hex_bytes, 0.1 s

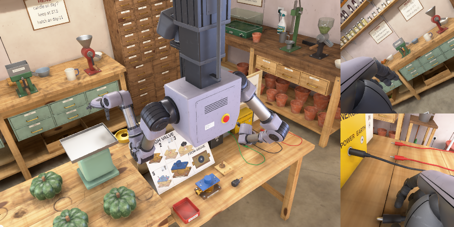R 423 1282 1543, -24 92 31, 92 11 39, 12, tips 15 27 108, 23 65 109, 5 43 74, -11 40 66, -27 38 59. L -454 845 1350, -25 93 25, 68 36 -64, 96, tips 15 12 123, 26 -105 124, 5 -106 125, -16 -106 122, -40 -102 103. Base. Camera 2066, -4 55 83, 100 8 0

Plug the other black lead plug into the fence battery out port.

7FE80380A800800800DE2800800800800800800800800800800800800800800800800800800800800800000800800800800800800800800800800800800800800800800800800
